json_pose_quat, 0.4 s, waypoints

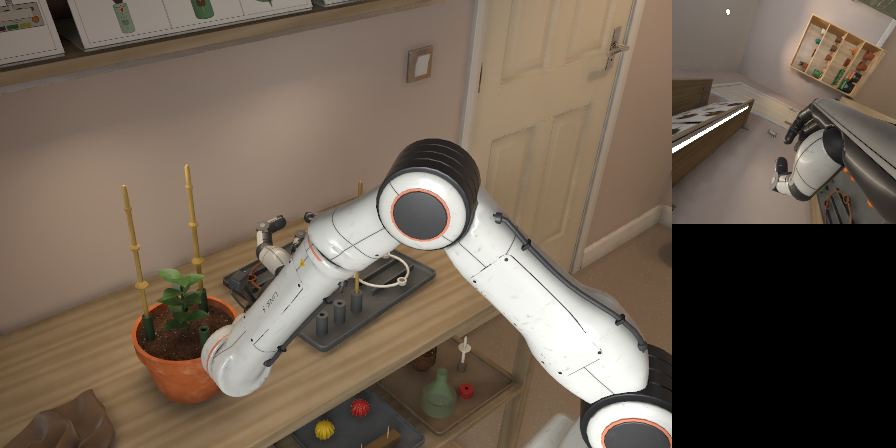R 668 4 290, 84 -49 24, -51 -86 1, 15, tips 24 41 155, 24 93 157, 9 62 105, -14 57 94, -31 56 84. Camera -91 653 887, 61 -60 -52, -70 -71 1
{"arm": {"position": [0.668, 0.004, 0.290], "rotation": [0.210, 0.597, -0.157, 0.758], "gripper": 0.015, "thumb": [0.024, 0.041, 0.155], "index": [0.024, 0.093, 0.157], "middle": [0.009, 0.062, 0.105], "ring": [-0.014, 0.057, 0.094], "little": [-0.031, 0.056, 0.084]}}

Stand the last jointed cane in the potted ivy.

{"arm": {"position": [0.630, -0.131, 0.246], "rotation": [0.237, 0.594, -0.187, 0.746], "gripper": 0.016, "thumb": [0.024, 0.040, 0.155], "little": [-0.030, 0.056, 0.084]}}
